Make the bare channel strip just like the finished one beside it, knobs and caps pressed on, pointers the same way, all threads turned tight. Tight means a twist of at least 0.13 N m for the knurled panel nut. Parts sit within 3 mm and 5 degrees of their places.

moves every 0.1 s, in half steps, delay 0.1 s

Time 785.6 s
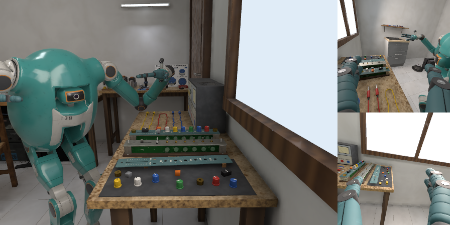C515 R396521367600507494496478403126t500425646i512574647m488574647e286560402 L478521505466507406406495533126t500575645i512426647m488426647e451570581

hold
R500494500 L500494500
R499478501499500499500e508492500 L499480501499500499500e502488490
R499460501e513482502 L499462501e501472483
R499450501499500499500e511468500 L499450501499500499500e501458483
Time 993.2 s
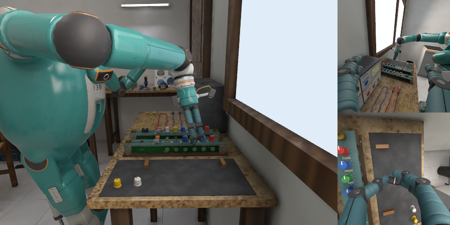C515 R515556394518597486518482403013t500482645i512504645m488519647e461491339 L487495526529507404404495471126t500575645i512426647m488426647e420543565

R427502537530410509500t500505498m500493498
R427502537533408503500
R429502536534408495500
R429502536535410488500
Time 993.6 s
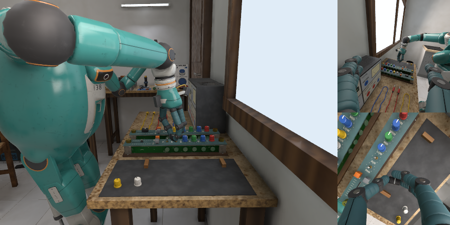C515 R498556402511598519576504436012t500482645i512503645m488520647e449491328 L487495526529507404404495471126t500575645i512426647m488426647e420543565

R429504536535412481500
R429504536538414473500
R432504534537422468500
R437506531534432466500
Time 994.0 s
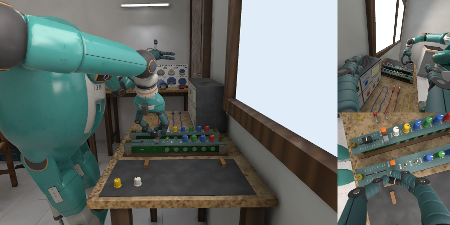C515 R482556411504587550600498496012t500482645i512503645m488520647e436492321 L487495526529507404404495471126t500575645i512426647m488426647e420543565

R454516525526450472500
R475528513516472483500
R489526506508488493500t500503499
R496514502t500501500i500502501m500495499
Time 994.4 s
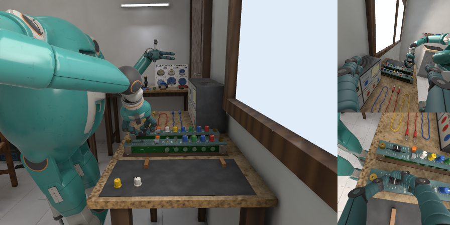C515 R474560416500576564595479524012t500482645i512503645m488520647e431497319 L487495526529508404404495471126t500575645i512426647m488426647e420543565

R500504500500498500500
hold
hold
R499502498499502494500
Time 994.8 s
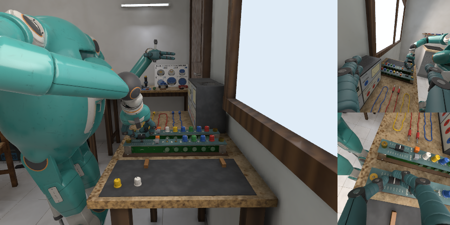C515 R474561416500576565595479525014t500481645i512505645m488519647e431497319 L487495526529508404404495471126t500575645i512426647m488426647e420543565

R497502499501504490500
R497504499501504493500
R500506500
R500510500
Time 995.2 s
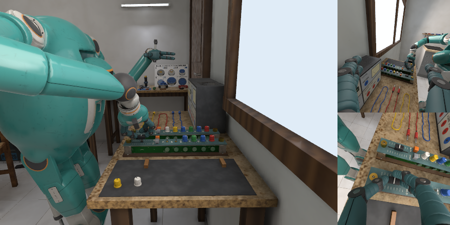C515 R473561416505576565594474523014t500481645i512505645m488519647e430497318 L487495526529508404404495471126t500575645i512426647m488426647e420543565

R500510500
R500508500
hold
hold
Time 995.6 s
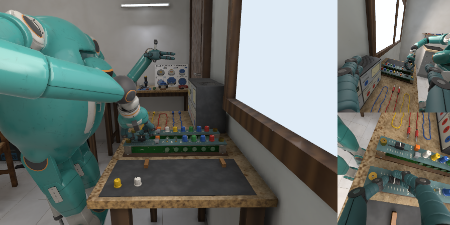C515 R473563416505576565594474523014t500481645i512505645m488519647e430498318 L487495526529508404404495471126t500575645i512426647m488426647e420543565

hold
Rt500501499m500498499
Rt500501500m500499500
Rt500499500i500502500m500502500
Rt500497500i500503500m500503500
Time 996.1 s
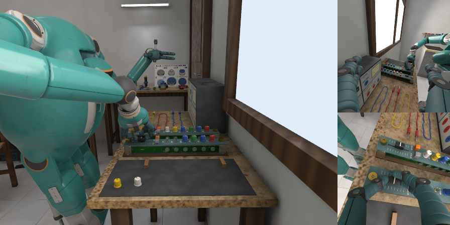C515 R473563416505576565594474523014t500481645i512505645m488520647e430498318 L487495526529508404404495471126t500575645i512426647m488426647e420543565

R500498500t500496500i500505500m500504500
Rt500496500i500505500
Rt500499500i500512501m500500499
Rt500501500i500511501m500498500
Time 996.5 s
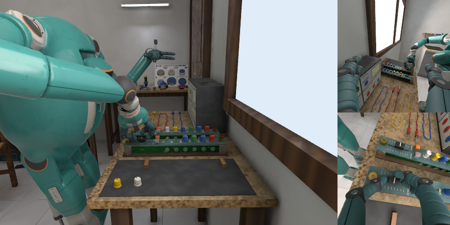C515 R473563416505576565594474523023t500477646i512510645m488524647e430498318 L487495526529508404404495471126t500575645i512426647m488426647e420543565

R500494500
R500480500
R492476498501494502500i500502500m500499500
R479486495499486503500
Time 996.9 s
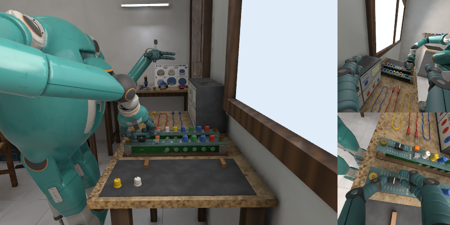C515 R473560416504576565594475523026t500478645i512520646m488522647e429495318 L487495526529508404404495471126t500575645i512426647m488426647e420543565

R475496495500484504500
R478504496500486504500
R486506496501490502500
R494504497
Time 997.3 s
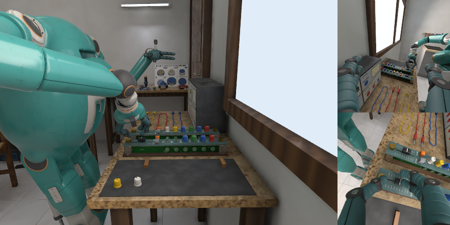C515 R469559415496576565592477532026t500478646i512521646m488521647e429495318 L487496526529508404404495471126t500575645i512426647m488426647e420543565

hold
hold
hold
R500506500
R500512500
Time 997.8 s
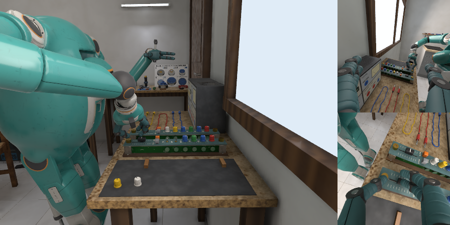C515 R468560414495576565591477534026t500478646i512521646m488521647e429495318 L487495526529508404404495471126t500575645i512426647m488426647e420543565

R500514500
R499516498
R497520499
R499524498
